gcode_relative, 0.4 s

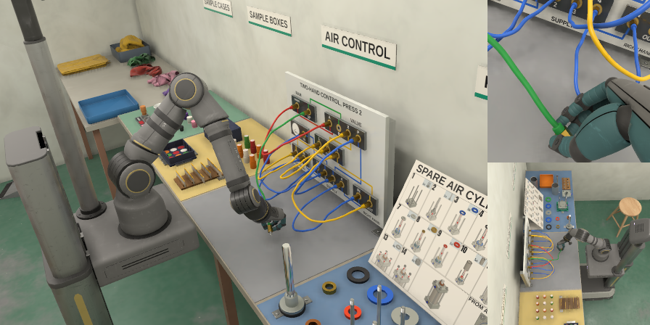R 391 -101 44, -5 46 -89, 98 -16 -13, 8, tips 13 29 104, 18 49 105, 3 50 105. Base. Camera -88 -1128 881, 34 81 -48, 89 -44 -12

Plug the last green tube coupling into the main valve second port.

G91 G1 X-10.9 Y7.2 Z28.7 A-4.2 B-1.0 C18.6 S0.0
